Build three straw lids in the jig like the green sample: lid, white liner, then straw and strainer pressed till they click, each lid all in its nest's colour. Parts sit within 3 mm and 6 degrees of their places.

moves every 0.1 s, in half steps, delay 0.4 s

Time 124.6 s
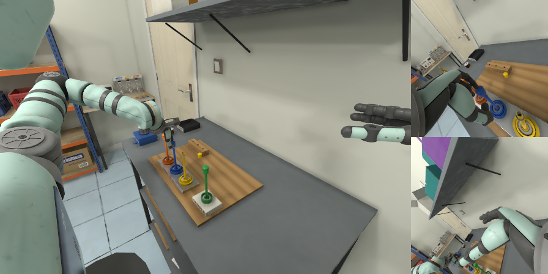C528 R547523299426505567567506574080t513490603i518589604m503590605e554566195 L464591405525597504516499401023t514485591i514436592m506463562e385528386

L498516502i499497503
Li499496504
Li498495505
Li498494505
hold
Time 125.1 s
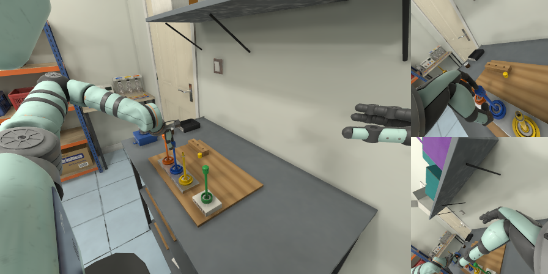C528 R547523299426505567567506574080t513490603i518589604m503590605e554566195 L464593405525597505516501401021t514485591i514439589m506463562e385529387

L500512498t499502500i497490506
L497498496t498505500i497486505
L497482494t498505500i497485505
L498474498t499504500i497487503
L501472506498498500500t501502500
L519490531499488504500i501504498
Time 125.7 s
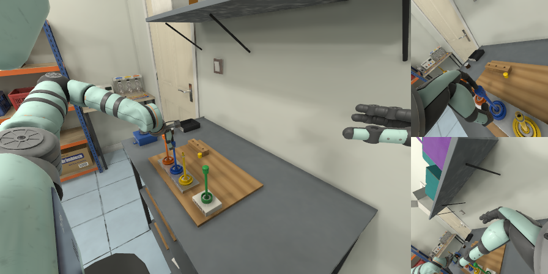C528 R547523299426505567567506574080t513490603i518589604m503590605e554566195 L464592405525597505516501401023t513486591i514437590m506463562e386529387

L540516560497478507500i502508497
L550542571497472509500
L548560569498470511500i501504499
L543568566498470511500i500502500
L539572563497472509500
